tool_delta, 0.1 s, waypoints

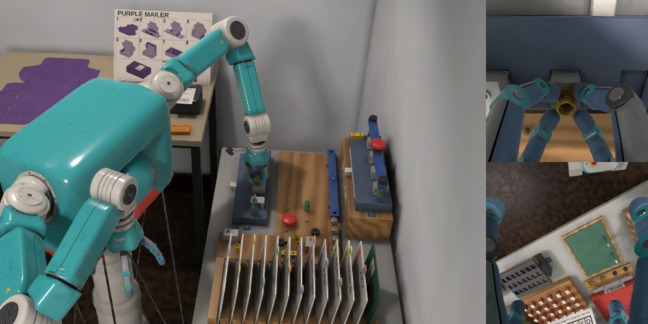R -237 986 890, 0 100 0, 98 0 20, 126, tips 0 -73 123, 72 0 123, 0 72 123, -72 0 123. L 56 1314 1575, 1 100 0, -65 1 76, 23, tips 0 18 124, 18 0 123, 0 -19 124, -18 0 123. Base. Camera 1388, 1 62 78, 100 -1 0

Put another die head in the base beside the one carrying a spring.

R500500500500500499500 L500500500500500501503t500502500i503500500m500499499r499500500 B501500500
